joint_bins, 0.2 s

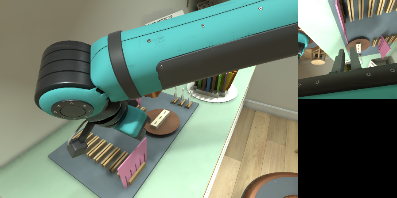R joints -23 7 95 -25 96 127, 648 149 157, -11 -50 -86, 98 -22 1, 14. Camera 502 420 462, 31 -76 -57, -94 -34 -5

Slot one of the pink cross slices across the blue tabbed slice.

127 129 128 128 127 130 33
